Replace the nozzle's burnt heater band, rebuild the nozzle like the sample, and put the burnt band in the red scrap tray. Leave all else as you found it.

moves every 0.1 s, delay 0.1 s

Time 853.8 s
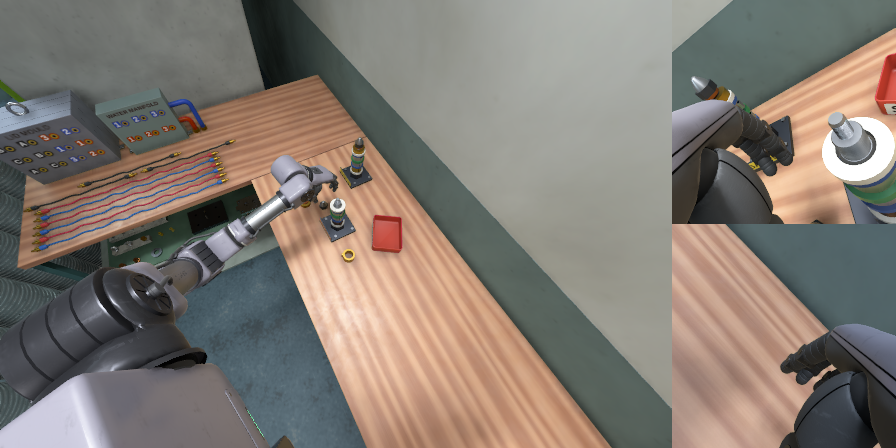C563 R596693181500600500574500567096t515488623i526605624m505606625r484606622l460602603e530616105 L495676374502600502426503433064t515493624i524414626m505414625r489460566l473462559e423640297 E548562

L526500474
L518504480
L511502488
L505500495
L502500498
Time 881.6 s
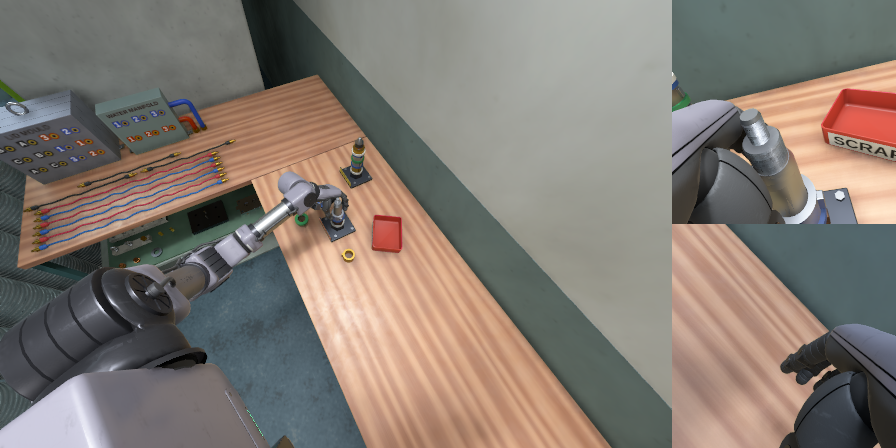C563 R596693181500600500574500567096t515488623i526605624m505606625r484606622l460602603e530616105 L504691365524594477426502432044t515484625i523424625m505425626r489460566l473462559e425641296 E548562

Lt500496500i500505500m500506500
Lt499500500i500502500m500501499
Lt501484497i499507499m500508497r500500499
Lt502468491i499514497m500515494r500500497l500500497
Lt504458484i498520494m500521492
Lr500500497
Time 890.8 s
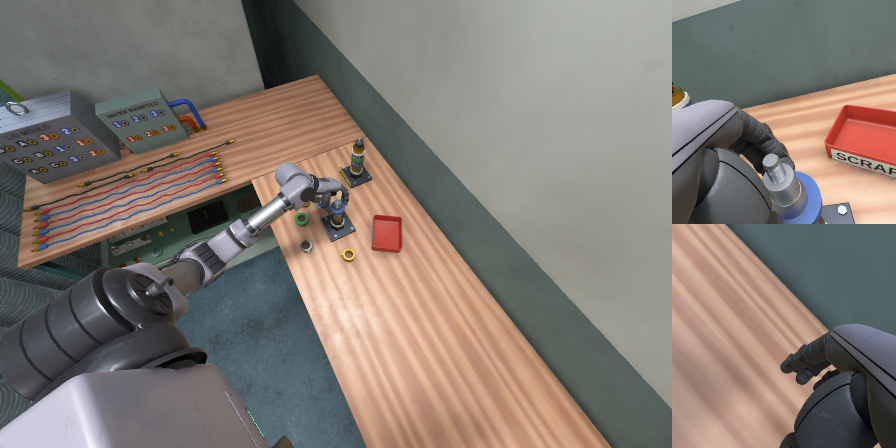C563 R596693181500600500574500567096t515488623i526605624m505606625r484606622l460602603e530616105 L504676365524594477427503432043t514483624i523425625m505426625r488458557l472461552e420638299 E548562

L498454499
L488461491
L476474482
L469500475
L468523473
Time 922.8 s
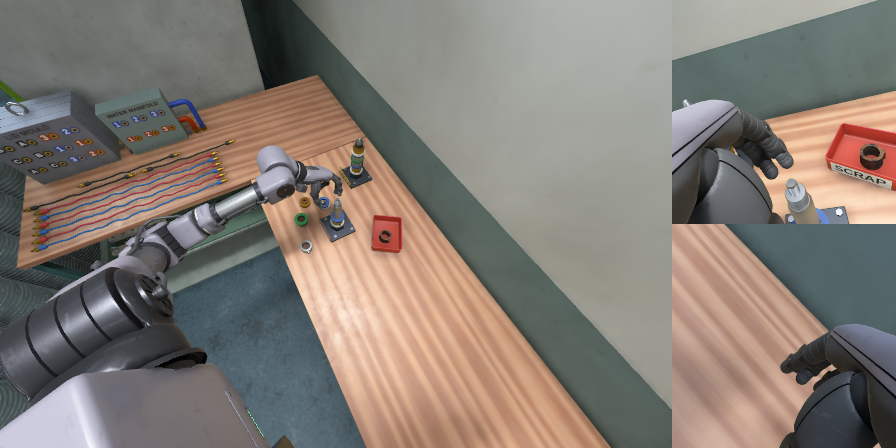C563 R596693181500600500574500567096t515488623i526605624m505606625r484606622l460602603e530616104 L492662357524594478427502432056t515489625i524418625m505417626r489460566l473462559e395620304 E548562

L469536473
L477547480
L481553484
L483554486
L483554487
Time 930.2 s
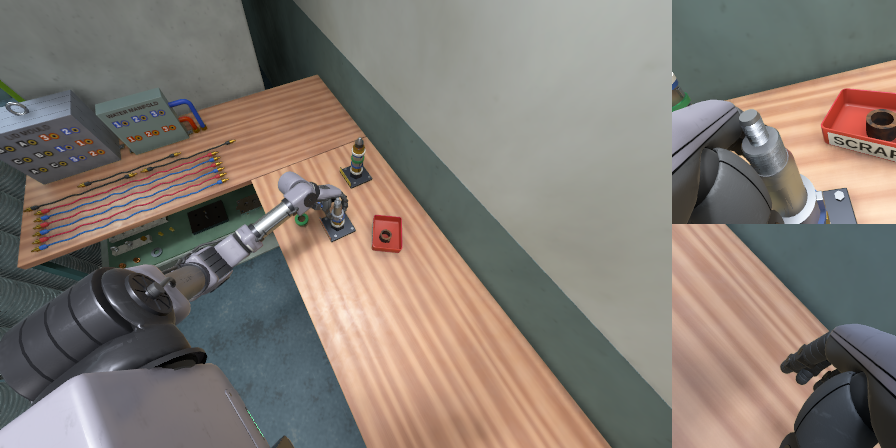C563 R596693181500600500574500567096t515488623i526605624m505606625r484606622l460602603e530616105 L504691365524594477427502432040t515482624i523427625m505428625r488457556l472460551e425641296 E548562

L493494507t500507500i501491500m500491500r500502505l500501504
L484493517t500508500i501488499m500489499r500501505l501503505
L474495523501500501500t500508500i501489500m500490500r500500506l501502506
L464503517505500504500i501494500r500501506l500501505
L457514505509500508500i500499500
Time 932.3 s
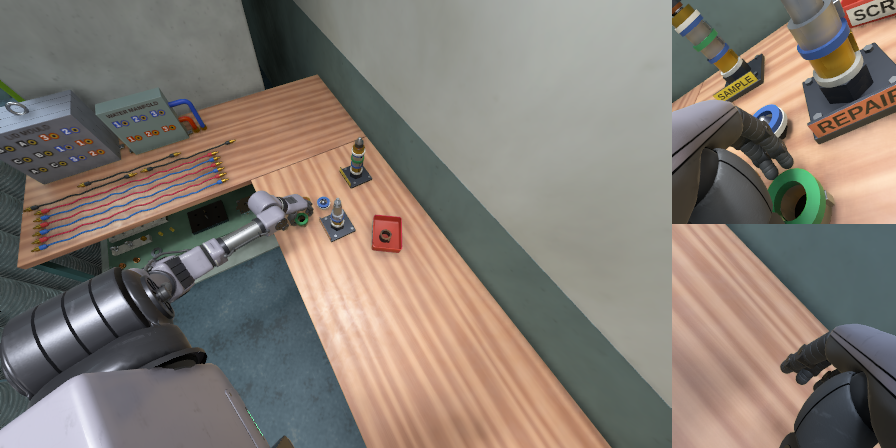C563 R596693181500600500574500567096t515488623i526605624m505606625r484606622l460602603e530616105 L468709369502600502426503433052t515487624i524419625m505419626r489460566l473462559e405638288 E548562

Lt500496500i500505500m500505500
Lt500501500i500501500m500506500
Li500499500m500502500
Lt500492500i500503500m500503499r500500499
Lt501482498i499507499m500505498r500500497l500500498
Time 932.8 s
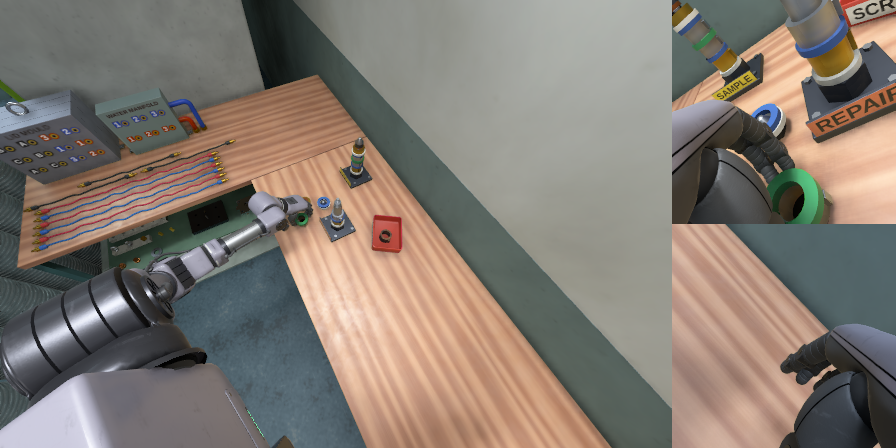C563 R596693181500600500574500567096t515488623i526605624m505606625r484606622l460602603e530616105 L469709369502600502426503433048t515487624i523422625m505425626r489460566l473462559e406638288 E548562

Lt501477496i499510498m500509497
Lt501480496r500500497l500500497
Lt501479496i499511498m500512497r500500497
L500499501l500500498
L500495501r500500497l500500498
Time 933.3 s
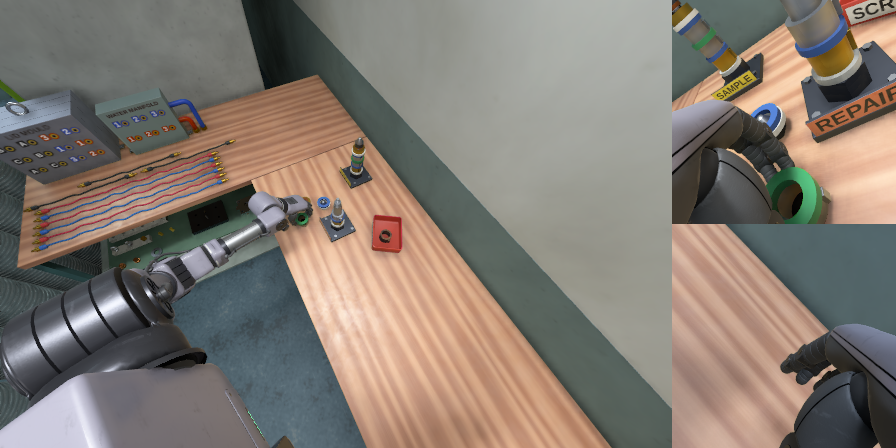C563 R596693181500600500574500567096t515488623i526605624m505606625r484606622l460602603e530616105 L468709369502600502426503433044t515483624i523424625m505424625r489460562l473462556e406638288 E548562

L500488500
L501477500r500499497l500499498
L502465500
L510458500
L519456498t502479496r500499498l500499498
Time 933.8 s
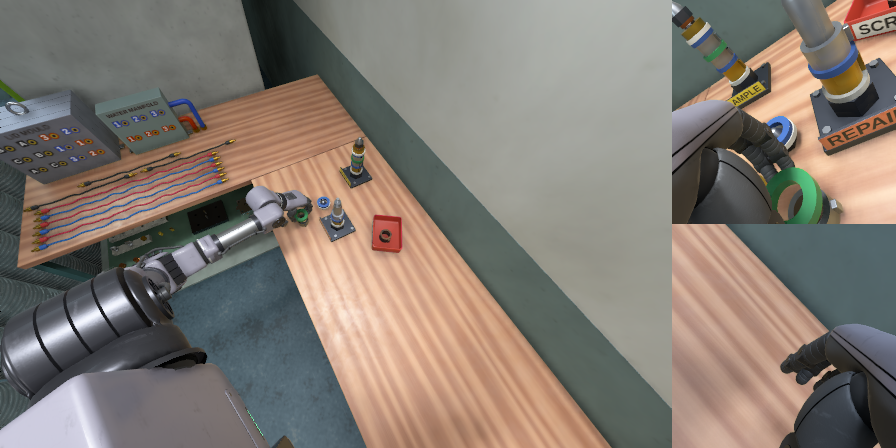C563 R596693181500600500574500567096t515488623i526605624m505606625r484606622l460602603e530616105 L469698369502600502426503433044t515483624i523424625m505425625r488459558l473462553e399632291 E548562

L527456497
L530455497
L530457497
L530459497
L533460496
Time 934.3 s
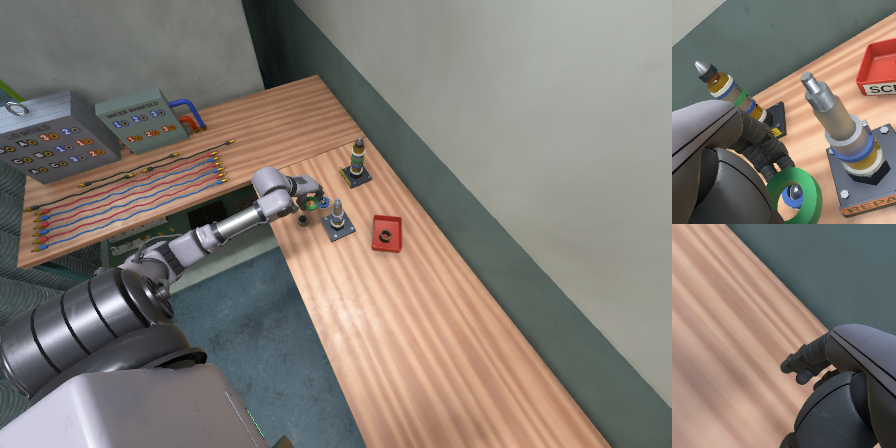C563 R596693181500600500574500567096t515488623i526605624m505606625r484606622l460602603e530616105 L484675367502600502426503433044t515483625i523424625m505425625r488458556l472461551e405633297 E548562

L535463496
L537475496
L537489496
L527501497
L515507498
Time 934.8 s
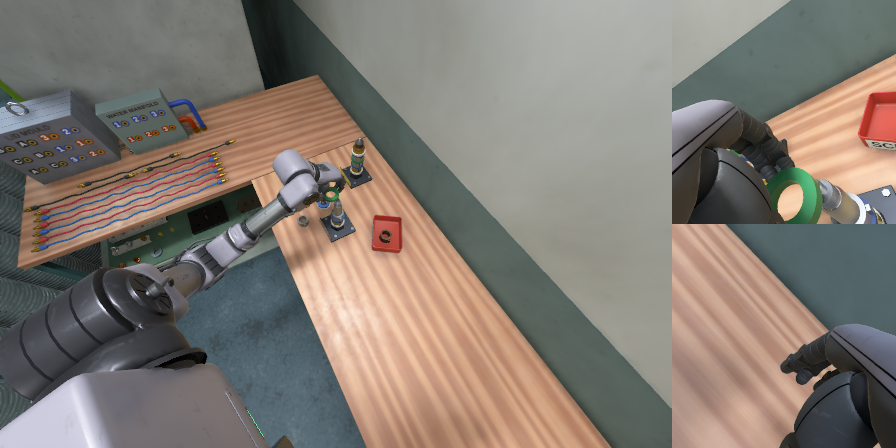C563 R596693181500600500574500567096t515488623i526605624m505606625r484606622l460602603e530616105 L500662365502600502426503433044t515483625i523424625m505425625r488458556l472461551e425641296 E548562

L504507500
L501503500
hold
hold
L500506500
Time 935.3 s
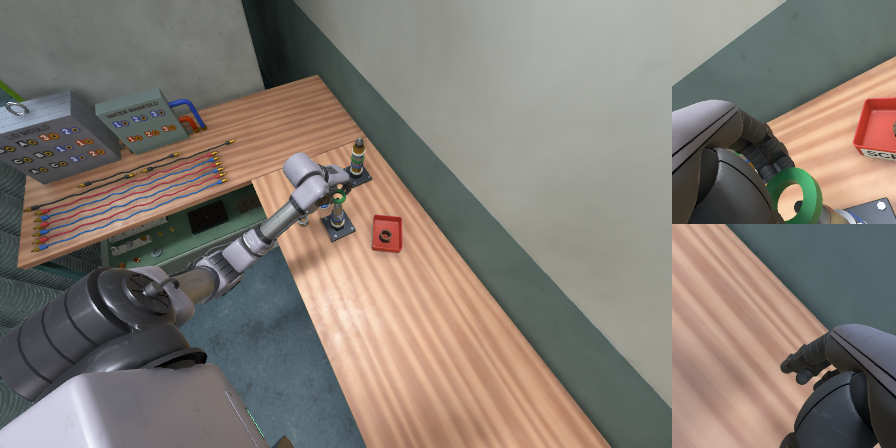C563 R596693181500600500574500567096t515488623i526605624m505606625r484606622l460602603e530616105 L504664365502600502426503433044t515483625i523424625m505425625r488458556l472461551e431644294 E548562

L500513500
L500521499
L500526499
L500526500
L500525500
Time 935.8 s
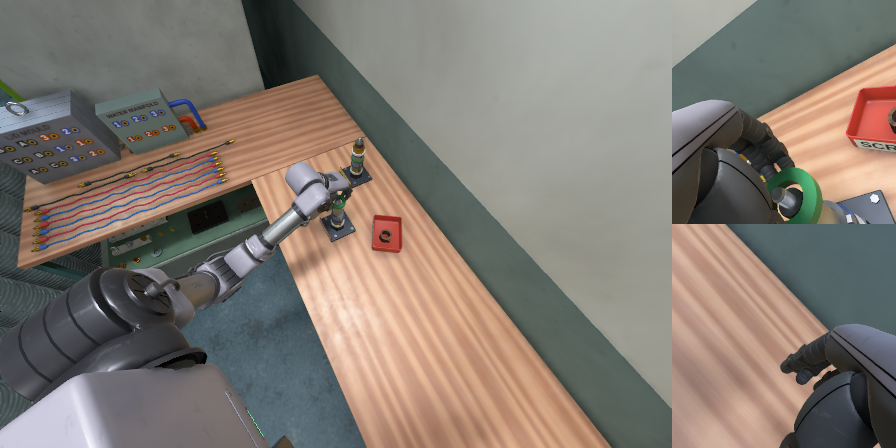C563 R596693181500600500574500567096t515488623i526605624m505606625r484606622l460602603e530616105 L504674365502600501426502433044t515483625i523424625m505425625r488458556l472461551e432645291 E548562

L500526500
L500530500
L500525500
L500516500
hold
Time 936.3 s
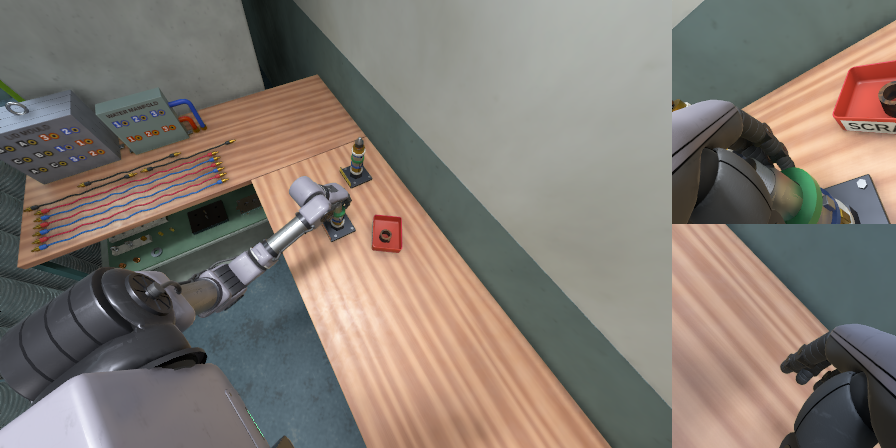C563 R596693181500600500574500567096t515488623i526605624m505606625r484606622l460602603e530616105 L504688365502600501426503433044t515484625i523424625m505425625r488458556l472461551e434647286 E548562

hold
L500500500
hold
Lt501484497i499508499m500508498r500499500l500499499
Lt500495500i500503500m500503500l500499500
Lt500501500i500499500m500499500r500501500l500501500
L500499500r500501500l500501501
L499499501i500499500m500499500
L496496504t500501500i500499500m500499500
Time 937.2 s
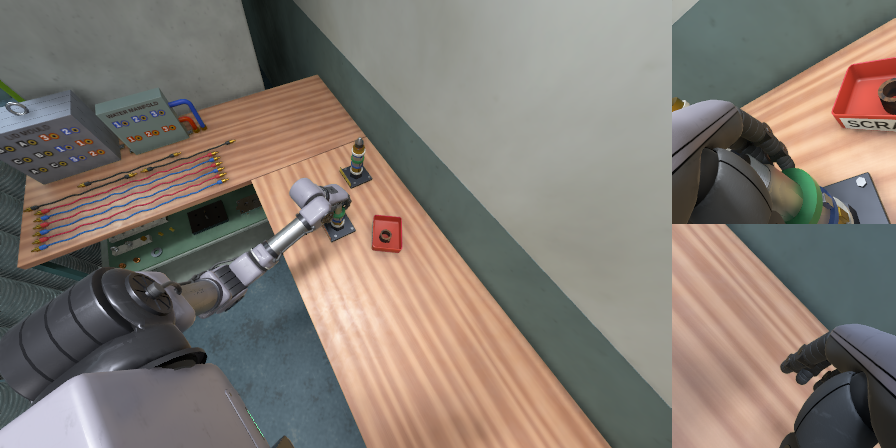C563 R596693181500600500574500567096t515488623i526605624m505606625r484606622l460602603e530616105 L504688365502600502426503433048t515486625i523422625m505423626r488458556l473461552e434647286 E548562

L492493508t500502500i500497500m500497500
L482493518t500506500i501493500m500493500r500501503l500501502
L472497524t500504500i501495500r500501505l500501504
L461508518t500502500i500498500r500501507l500501505
L456521505r500501506l500501505
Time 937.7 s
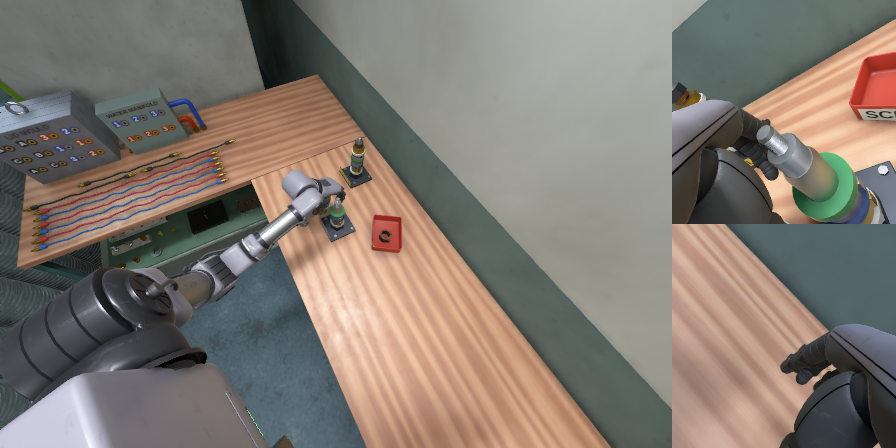C563 R596693181500600500574500567096t515488623i526605624m505606625r484606622l460602603e530616105 L497685371502600502426503433058t515490625i524416625m505417626r488459559l473462554e426643292 E548562

L454530494r500501505
L456532491r500500503l500500502
L460531491l500500501
L467528493
L478524495
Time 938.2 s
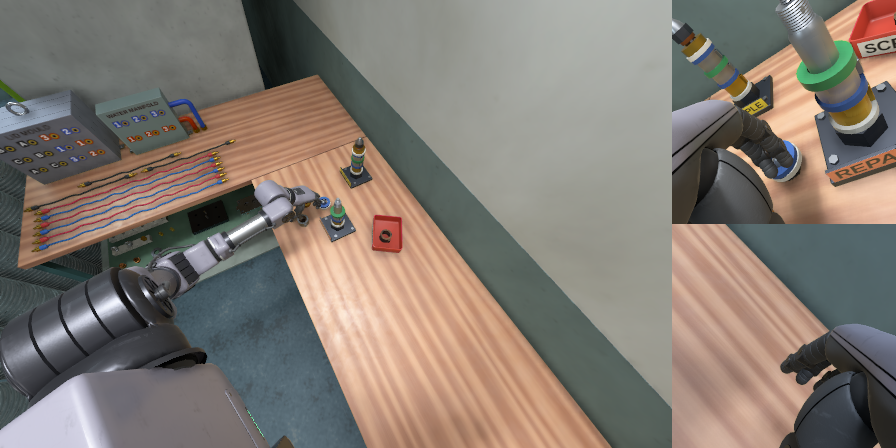C563 R596693181500600500574500567096t515488623i526605624m505606625r484606622l460602603e530616105 L473701370502600501426503433058t515490625i524417625m505416626r489460566l473463559e404636290 E548562

L490518497
L498509499
hold
L500500501
hold
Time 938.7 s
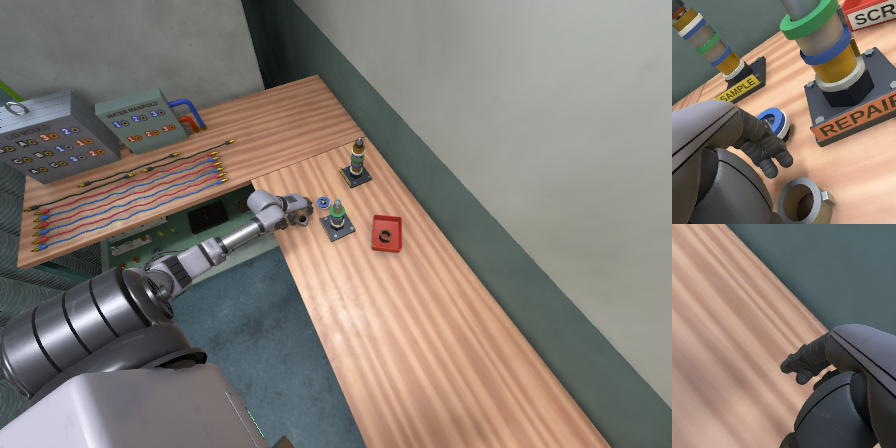C563 R596693181500600500574500567096t515488623i526605624m505606625r484606622l460602603e530616105 L468707369502600502426503433058t515490625i524417625m505416626r489460566l473463559e404637289 E548562

Lt500499499i500502500m500502499
L502503501t500496499i500505500m500506499
L503507502t500495500m500505500
L503511502t500495500i500505500m500505500
L502512500t500495500i500505500m500505500
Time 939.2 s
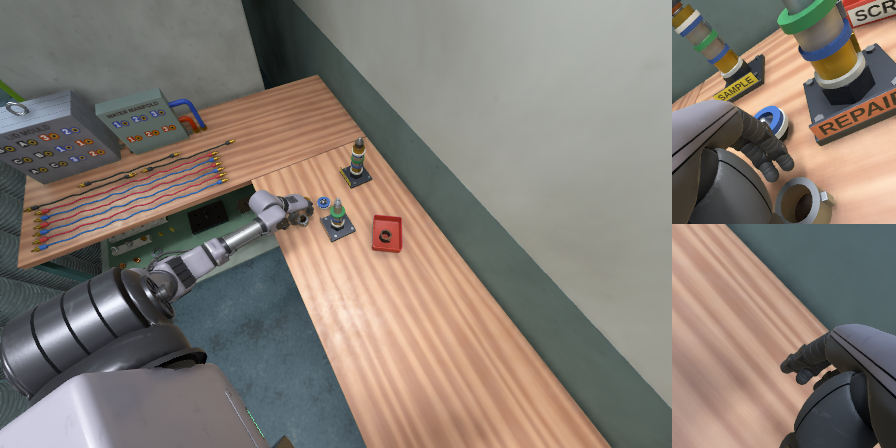C563 R596693181500600500574500567096t515488623i526605624m505606625r484606622l460602603e530616105 L469709369502600502426503433050t515486624i523421625m505421625r489460566l473463559e406638289 E548562

L500509500i500505500m500505500
L500505500t500496500i500505500m500505500
L500502500t500497500i500505500m500505500
L500501500t500501500i500505500m500505500
Lt500494499i500503499m500503499
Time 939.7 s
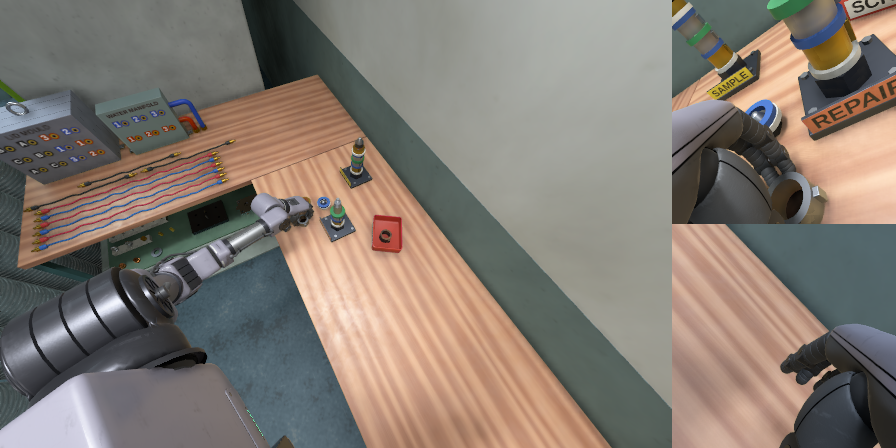C563 R596693181500600500574500567096t515488623i526605624m505606625r484606622l460602603e530616105 L469712370502600502426503433039t515483624i523428625m505429625r489460566l473463559e409639288 E548562

Lt501477495i499509498m500509497r500500498l500500498
Lt503461488i499516496m500515494r500500497
Lt504459485i498519495m500518493r500500497l500500497
Lt505459485i498521494m500520492r500500497
Li498522493r500500497l500500498
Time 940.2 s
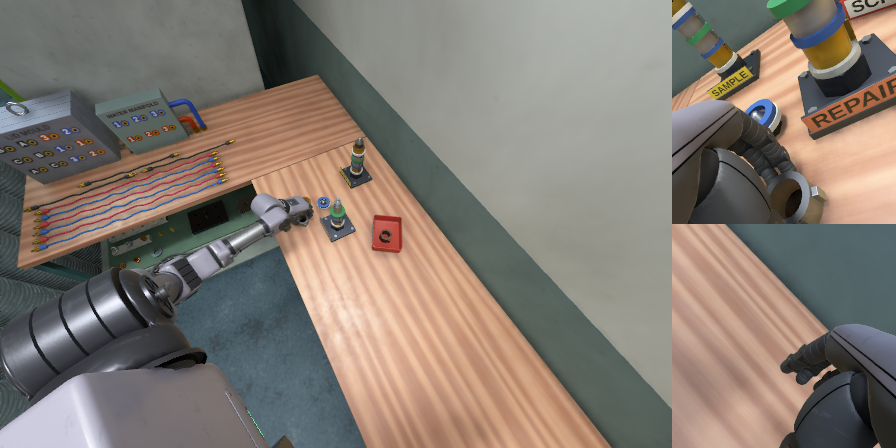C563 R596693181500600500574500567096t515488623i526605624m505606625r484606622l460602603e530616105 L469713369502600502426503433035t514479624i523429625m505429625r489460563l473463556e409639288 E548562

Lm500521492r500500497l500500498
Lt505459484r500500497l500500498
L500499500
L500494500r500499497l500499498
L500485500
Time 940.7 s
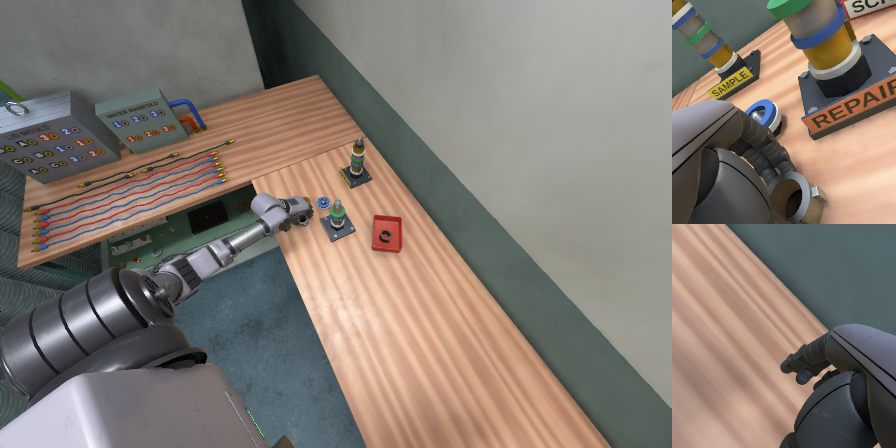C563 R596693181500600500574500567096t515488623i526605624m505606625r484606622l460602603e530616105 L469712369502600501426503433035t514479624i523429625m505430625r489460559l473463554e409639288 E548562

L500470500
L502458500t506459484r500499499l500499499
L510451499
L520449498500500500500
L527449497r500499499l500499499
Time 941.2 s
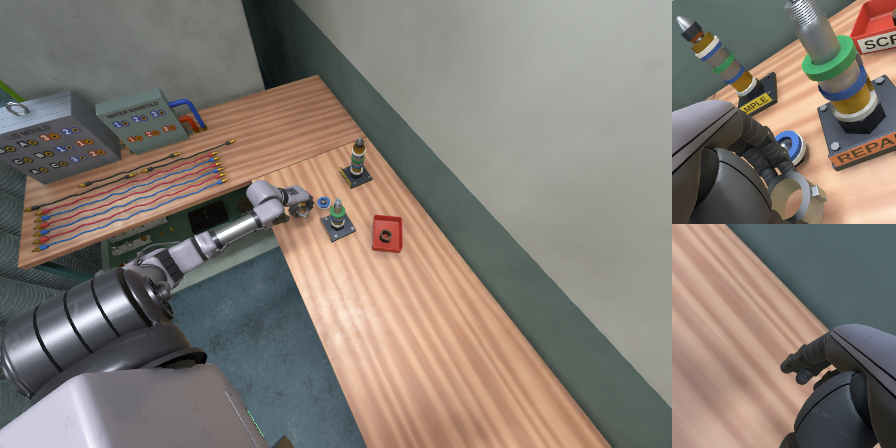C563 R596693181500600500574500567096t515488623i526605624m505606625r484606622l460602603e530616105 L472693369502600502426503433035t515479624i523429625m505430625r488458556l473461552e400633291 E548562

L529450496
L529451496
L529452497
L531454497
L535456496
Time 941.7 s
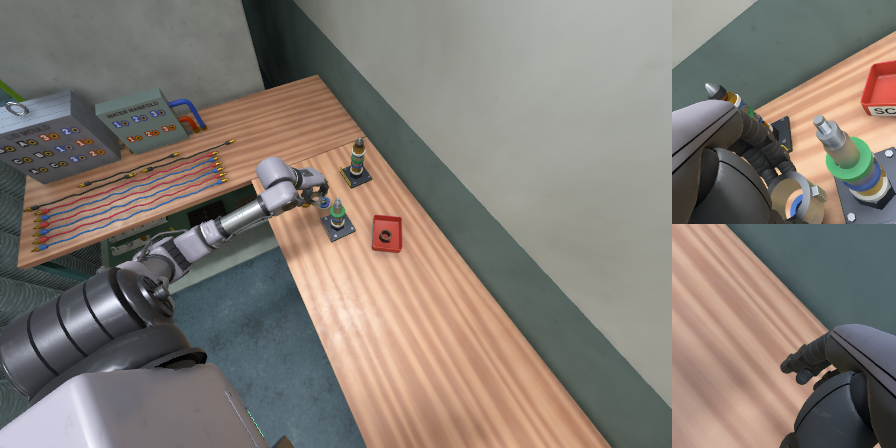C563 R596693181500600500574500567096t515488623i526605624m505606625r484606622l460602603e530616105 L489664367502600502426503433035t515479624i523429625m505430625r488457555l472460551e408633299 E548562

L538474495
L539492494
L527507495
L511512498
L501509501
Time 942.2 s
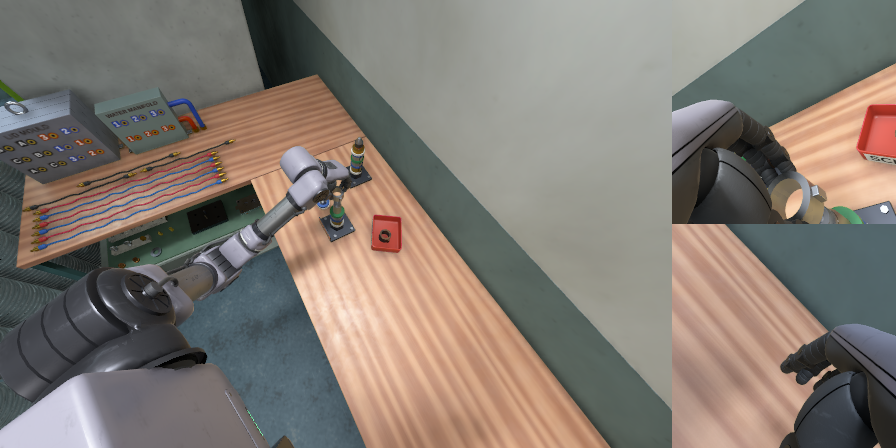C563 R596693181500600500574500567096t515488623i526605624m505606625r484606622l460602603e530616105 L504660365502600502426503433035t515479624i523429625m505430625r488457555l472460551e431643295 E548562

hold
hold
hold
hold
hold
L500507500
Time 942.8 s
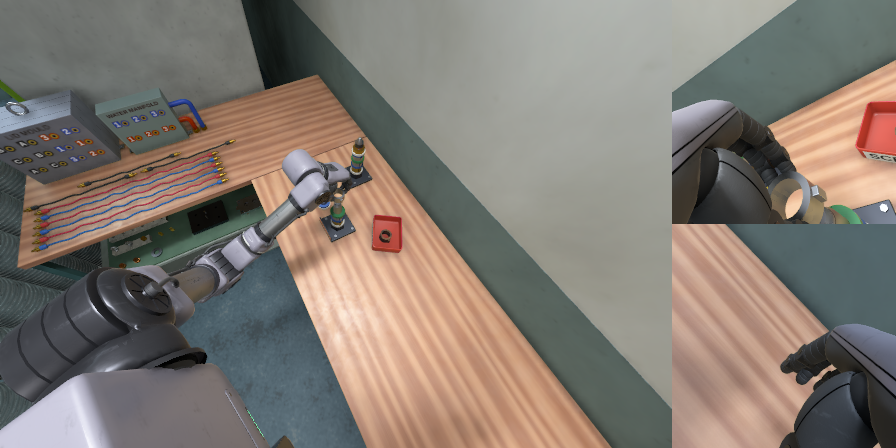C563 R596693181500600500574500567096t515488623i526605624m505606625r484606622l460602603e530616105 L504661365502600502426503433035t515479624i523429625m505430625r488457555l472460551e431643295 E548562

L500515499
L500522499
L500527500
L500527500
L500525500
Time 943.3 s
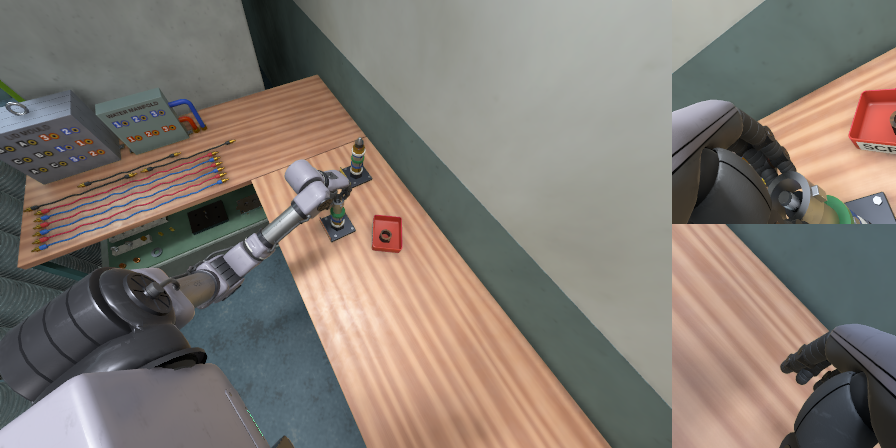C563 R596693181500600500574500567096t515488623i526605624m505606625r484606622l460602603e530616105 L504673365502600502426503433035t515479624i523429625m505430625r488457555l472460551e432645290 E548562

L500524500
L500525500
L500521499
L500515499
L500506500
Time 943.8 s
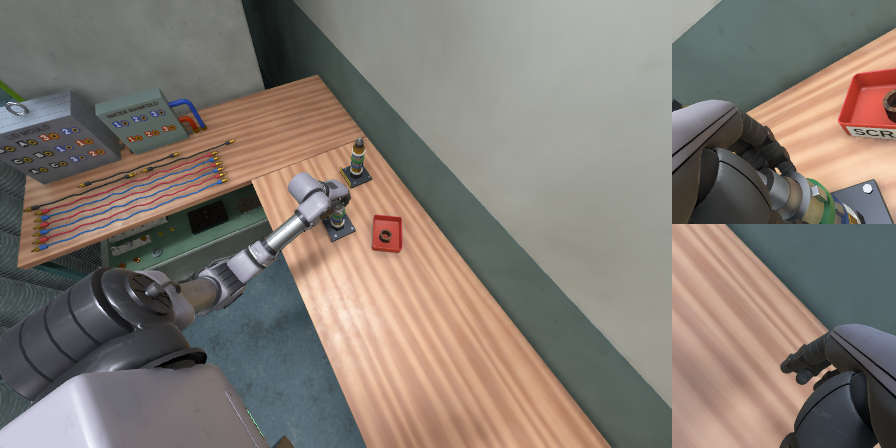C563 R596693181500600500574500567096t515488623i526605624m505606625r484606622l460602603e530616105 L504682365502600502426503433034t515479624i523429625m505430625r488457555l472460551e433647287 E548562

L499501500
L500500499
hold
L500501500
hold
Lt504468490i499516496m500515495
L500500500t501489498i500505499m500505499
Lt500501500i500499500m500499500
hold
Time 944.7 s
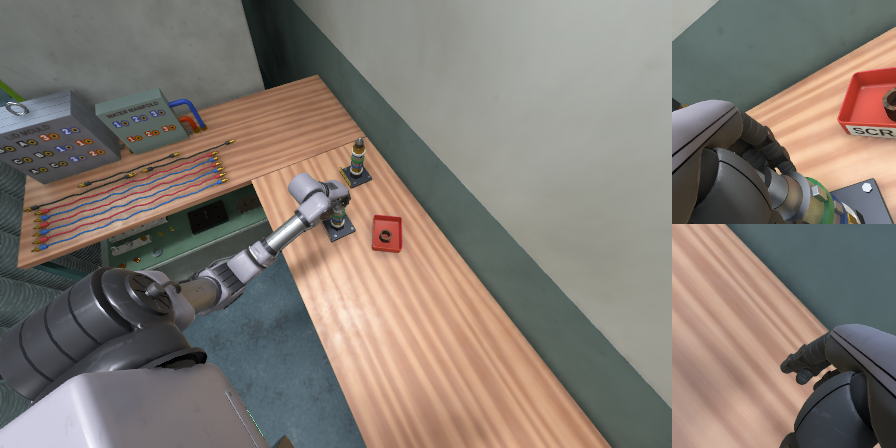C563 R596693181500600500574500567096t515488623i526605624m505606625r484606622l460602603e530616105 L504682365502600502426503433035t515480624i523429625m505430625r488457555l472460551e433647287 E548562

hold
Lt500500499i500499500m500499500
L499499500t500502500i500497500m500497500
L497497502t500506500i501493500m500493500r500501503l500501502
L494494506t500507500i501490500m500490499r500501505l500502505
L487493515t500508500i501489500m500490500r500501506l501502506
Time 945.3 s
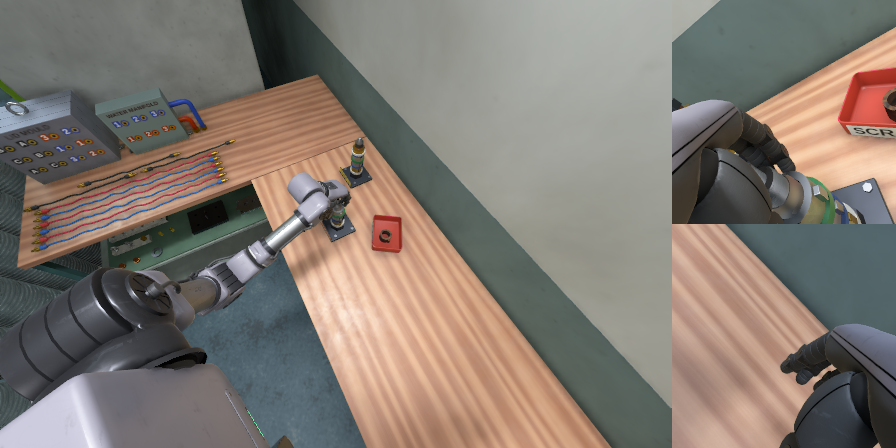C563 R596693181500600500574500567096t515488623i526605624m505606625r484606622l460602603e530616105 L504682365502600502426503433044t515484624i523424625m505425625r488457556l472460551e432646288 E548562

L480495524i501493500r500501506l500501505
L477507531i500498500r500501505l500500504
L479520532t500501500r500501504
L484532529
L488537527
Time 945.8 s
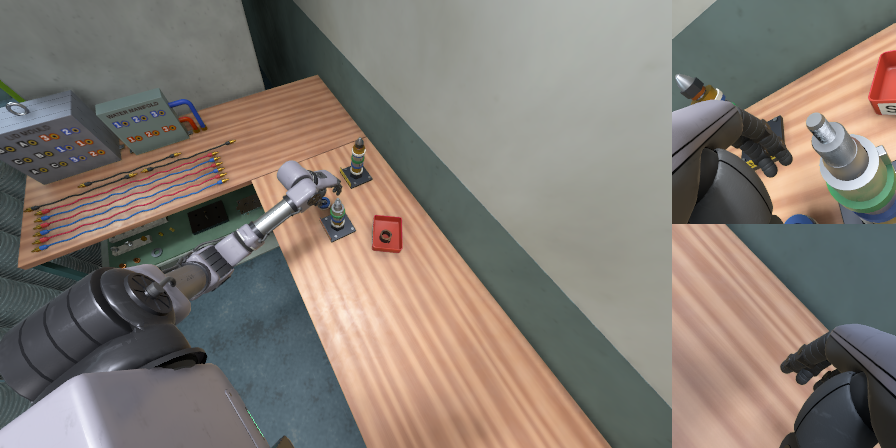C563 R596693181500600500574500567096t515488623i526605624m505606625r484606622l460602603e530616104 L493686379502600502426502433062t515492624i524415625m505415625r489460565l473462559e426640298 E548562

L492537522
L494533517
L497525510
L499516504
L500508500
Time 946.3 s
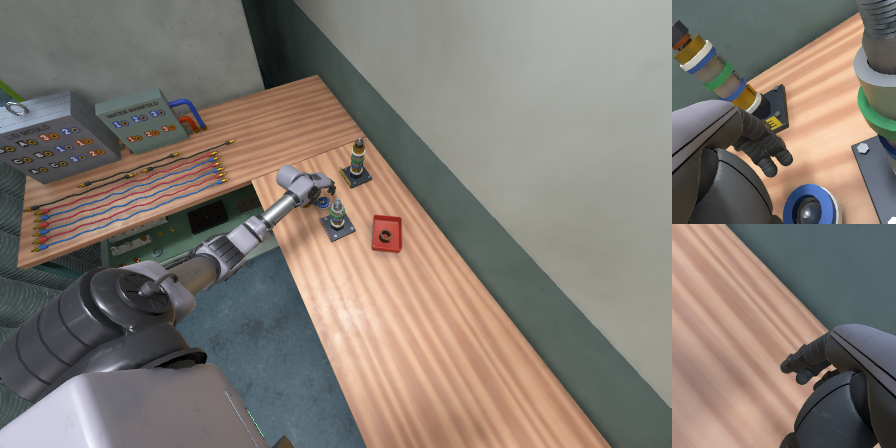C563 R596693181500600500574500567096t515488623i526605624m505606625r484606622l460602603e530616105 L490701388502600501426503433062t515492624i524415625m505415625r489460566l473462559e433639302 E548562

hold
hold
hold
L501504501t500495500i500504500m500504500
L500508501t500494500i500505500m500505500
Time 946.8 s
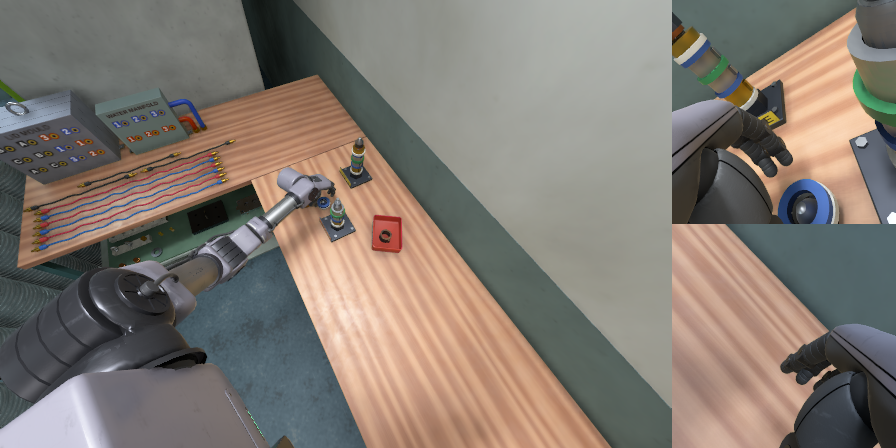C563 R596693181500600500574500567096t515488623i526605624m505606625r484606622l460602603e530616105 L490704388502600502426503433060t515491624i524416625m505416625r489460566l473462559e434640302 E548562

L500511501t500494500i500505500m500505500
L500512500t500495500i500505500m500505500
L500510500t500496500i500505500m500505500
L500505500t500496500i500505500m500505500
L500502500t500502500i500505500m500505500
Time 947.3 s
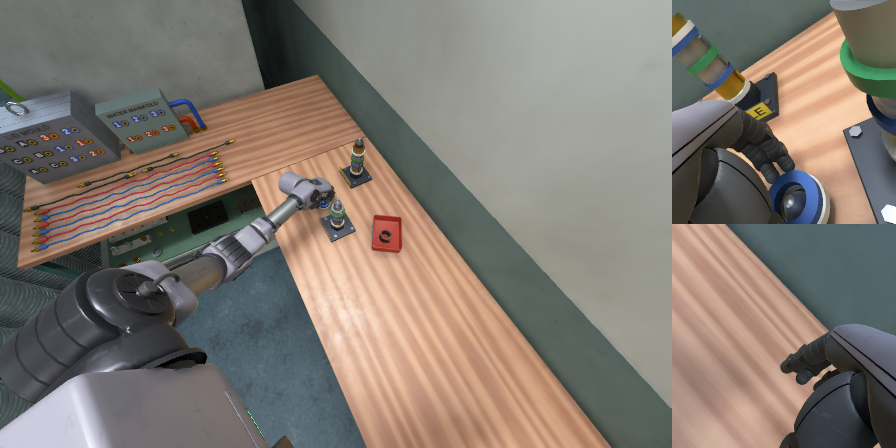C563 R596693181500600500574500567096t515488623i526605624m505606625r484606622l460602603e530616105 L490709389502600502426503433046t515484624i523423625m505424626r489460566l473462559e437640302 E548562

Li500499500m500502500
Lt500492500i500503500m500503499
Lt501482498i500506499m500505498r500500497l500500497
Lt501478496i499510498m500509497
Lt501481496m500510497r500500497
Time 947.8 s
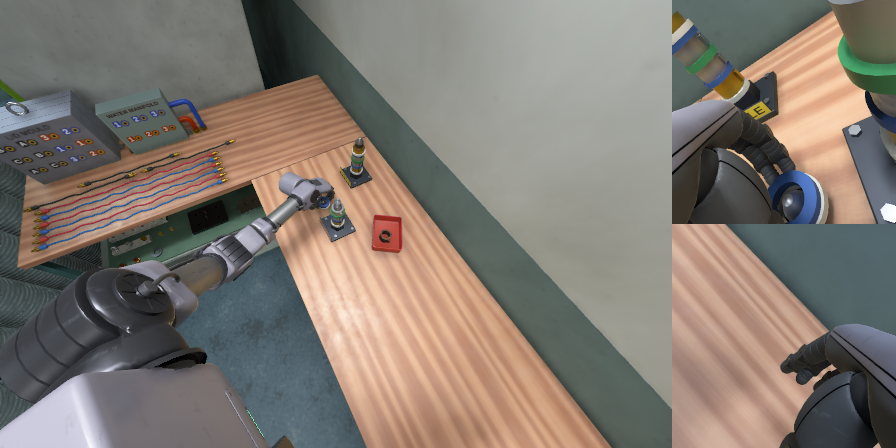C563 R596693181500600500574500567096t515488623i526605624m505606625r484606622l460602603e530616105 L490709388502600502426503433042t515483624i523425625m505425625r489460564l473462557e437640302 E548562

Lt501480496i499511498m500513497r500500497l500500498
Ll500500498
L500499501r500500497l500500498
L500493500
L500484500r500499497l500499498
L501470498
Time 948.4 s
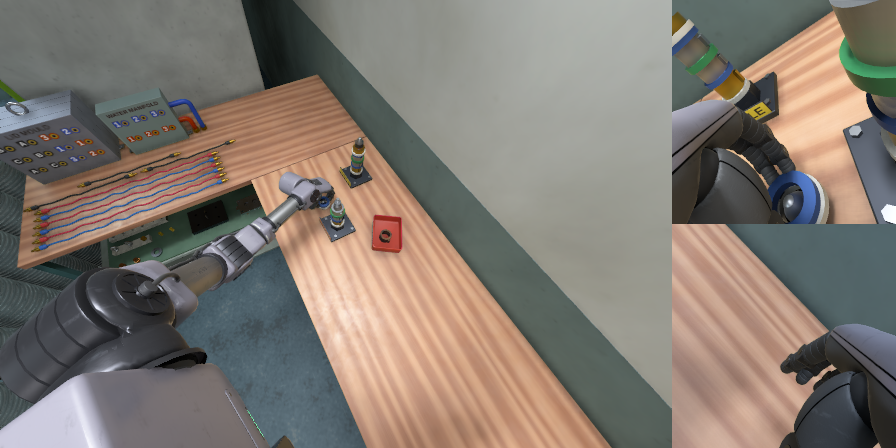C563 R596693181500600500574500567096t515488623i526605624m505606625r484606622l460602603e530616105 L490707388502600502426503433041t515483624i523426625m505426626r489460559l473462554e435640302 E548562

L503458496
L506450491t502479496r500499498l500499498
L508447487
L509446485
L509445484
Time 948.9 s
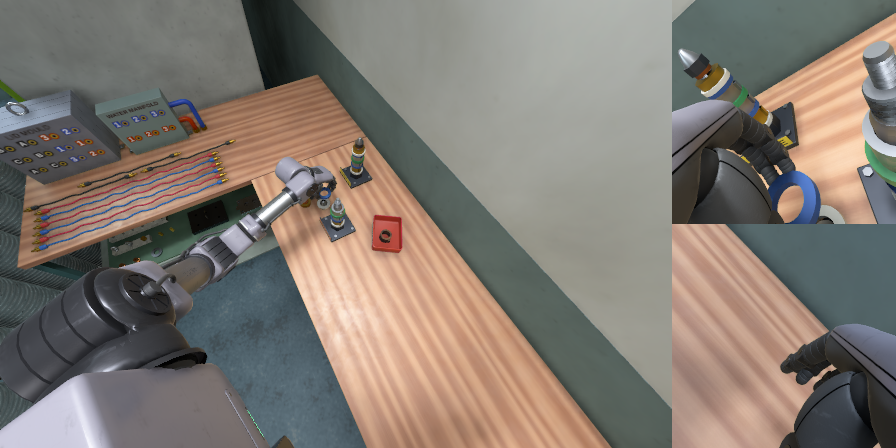C563 R596693181500600500574500567096t515488623i526605624m505606625r484606622l460602603e530616105 L492686385502600502426503433041t515483624i523426625m505426626r488458556l472460552e427639301 E548562

L512448480
L515453475
L520470468
L522489465
L517503472
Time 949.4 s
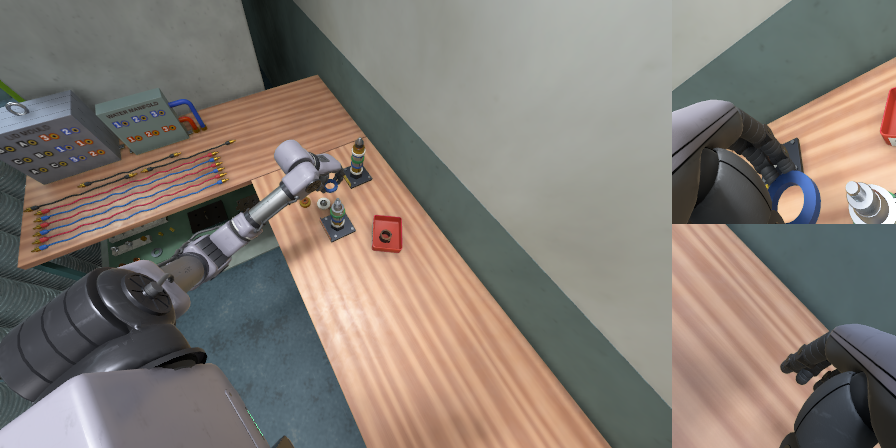C563 R596693181500600500574500567096t515488623i526605624m505606625r484606622l460602603e530616105 L500662371502600502426503433041t515483624i523426625m505426626r488458556l472460551e428641298 E548562

L510508485
L504506495
hold
hold
L500500500
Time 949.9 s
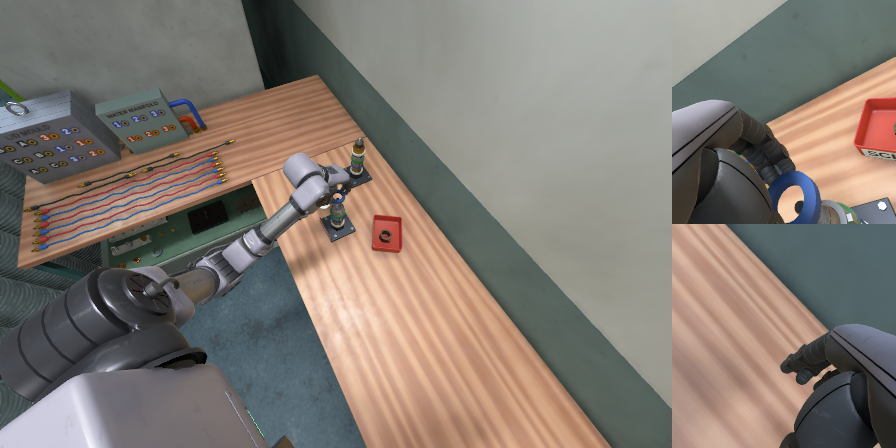C563 R596693181500600500574500567096t515488623i526605624m505606625r484606622l460602603e530616105 L504664365502600502426503433041t515483624i523426625m505426626r488458556l472460551e431644294 E548562

L500501500
L500506500
L500511500
L500519499
L501524499
L500525499
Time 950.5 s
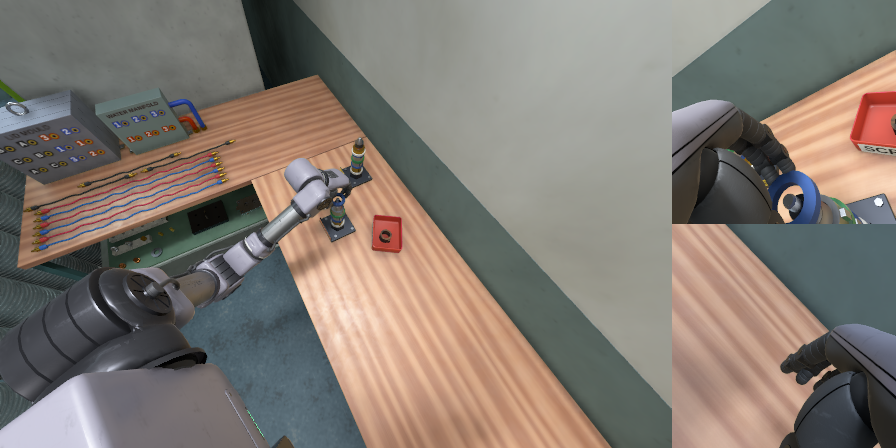C563 R596693181500600500574500567096t515488623i526605624m505606625r484606622l460602603e530616105 L504670365502600502426503433041t515483624i523426625m505426626r488458556l472460551e432645292 E548562

L500521500
L500517500
L500512500
L500506500
hold
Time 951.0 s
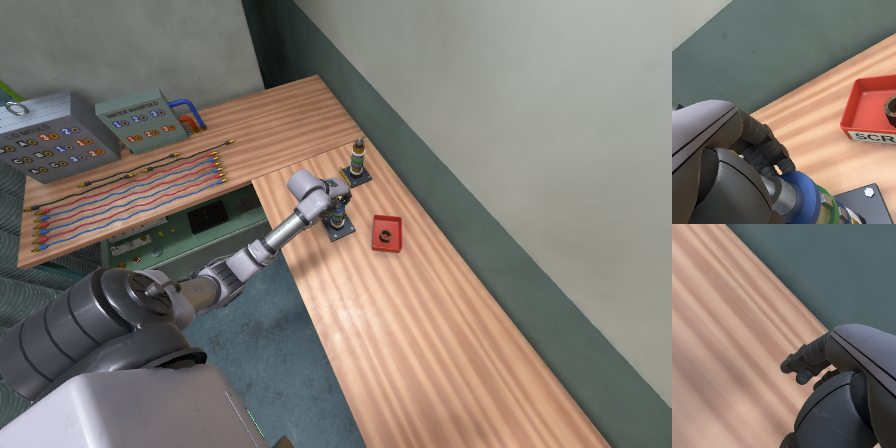C563 R596693181500600500574500567096t515488623i526605624m505606625r484606622l460602603e530616105 L504679365502600502426503433041t515483624i523426625m505426626r488458556l472460551e433646288 E548562

hold
L500500500t501489498i500505499m500506498
Lt500501500i500501500m500501500
Li500499500m500499500
L499499501
L497496503t500499500i500499500m500499500
L494493507t500501500i500499500m500499500
L485493517t500504500i500495500m500495500
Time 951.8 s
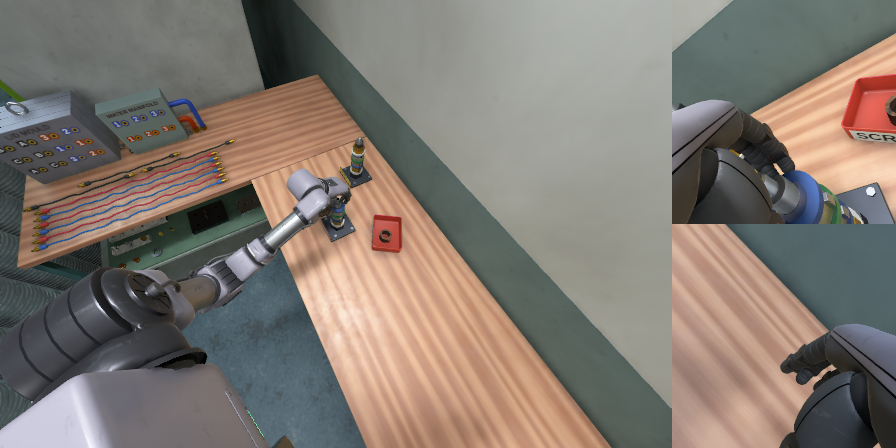C563 R596693181500600500574500567096t515488623i526605624m505606625r484606622l460602603e530616105 L503678366502600502426503433047t515486625i523423625m505424626r488458556l472460551e431645290 E548562

L478497526t500507500i501491500m500491500r500501505l500501504
L476511531t500507500i501491500m500490500
L480525532t500504500r500500506l500501505
L485537529r500501505l500501504
L489542526r500501505l500501504
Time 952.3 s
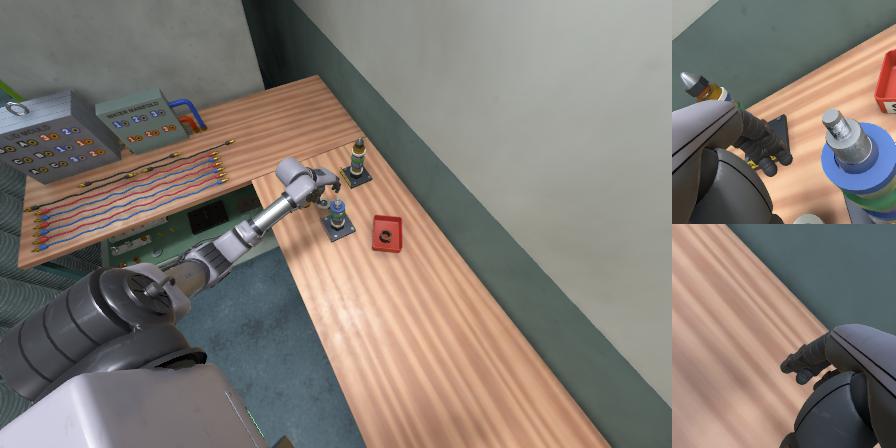C563 R596693181500600500574500567096t515488623i526605624m505606625r484606622l460602603e530616105 L493686381502600501426502433064t515493625i524414625m505414626r489459563l473462557e426640299 E548562

L492541521
L494538517
L497528510
L499518504
L500508501
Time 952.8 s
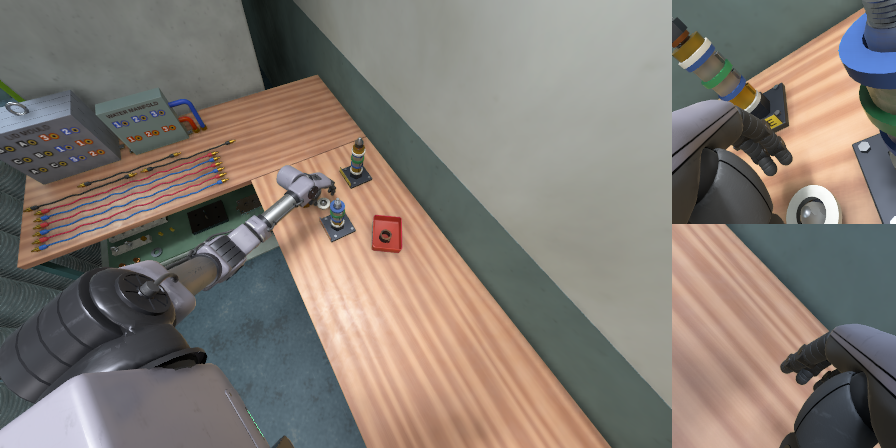C563 R596693181500600500574500567096t515488623i526605624m505606625r484606622l460602603e530616105 L490703388502600501426503433064t515493625i524414625m505413626r489460566l473462559e434639302 E548562

hold
L500500500
hold
L500501499t500499500i500502500m500502500
L500506500t500495500i500505500m500505500
L500511500
L501515500t500496500i500505500m500505500
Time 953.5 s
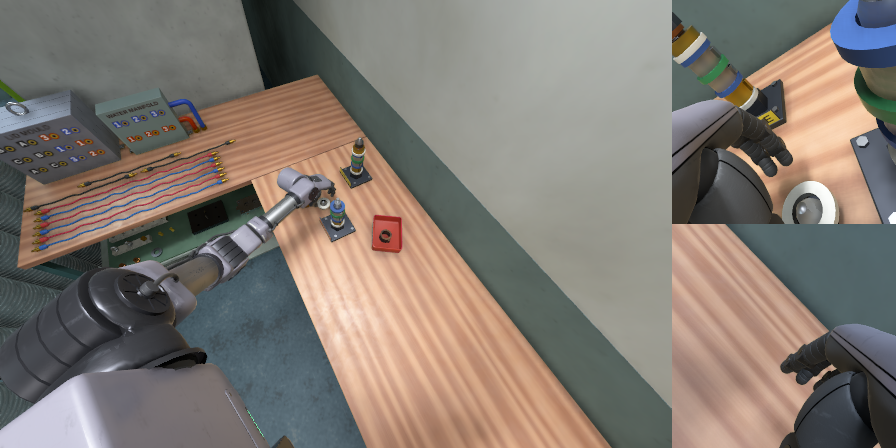C563 R596693181500600500574500567096t515488623i526605624m505606625r484606622l460602603e530616105 L490705389502600502426503433058t515491625i524417625m505416626r489460566l473462559e435640302 E548562

L500517500t500496500i500505500m500506500
L500513500t500496500i500505500m500506500
L500508500t500496500i500505500m500506500
Lt500501500i500505500m500506500
Lt500500499i500501500m500501499
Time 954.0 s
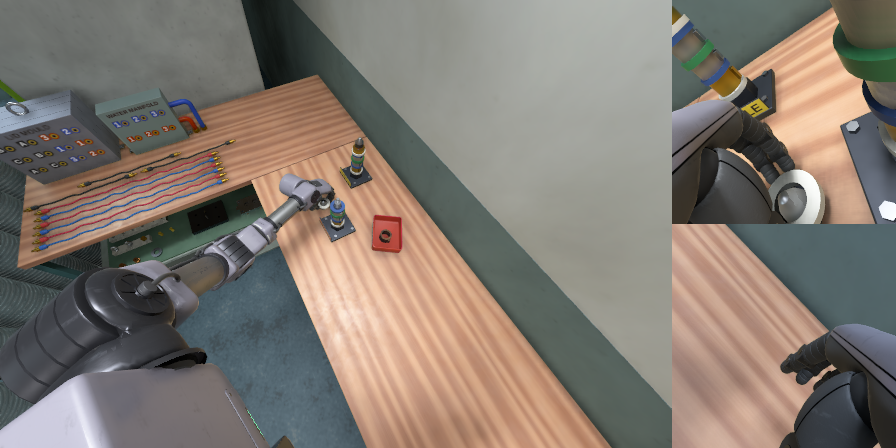C563 R596693181500600500574500567096t515488623i526605624m505606625r484606622l460602603e530616105 L490711389502600502426503433047t515486625i523423625m505424626r489460566l473462559e438640302 E548562

Lt500493500i500502500m500503499r500500499
Lt501485498i500504499m500504498r500500497l500500498
Lt501482498i500507499m500507498
Lr500500497l500500497
Lt501483498i499509499m500509498r500500497
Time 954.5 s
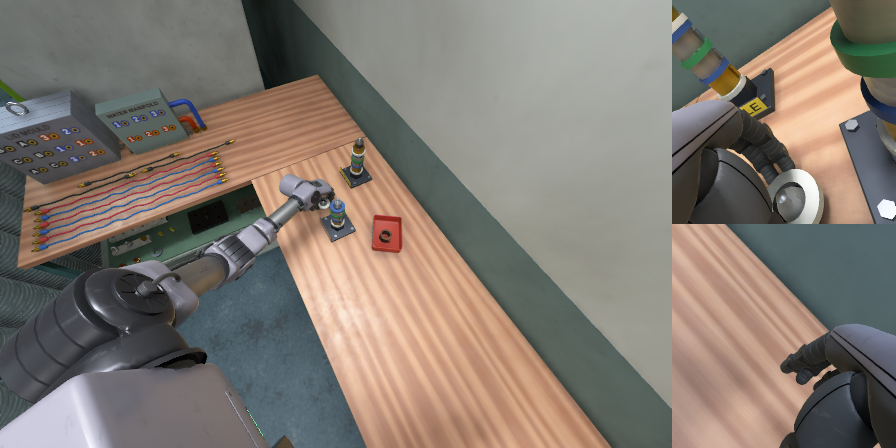C563 R596693181500600500574500567096t515488623i526605624m505606625r484606622l460602603e530616105 L490711388502600502426503433045t515485624i523424625m505425625r489460563l473462557e438640302 E548562

Ll500500498
Lr500500497l500500498
L500495500
L500488500r500499497l500499498
L500476500
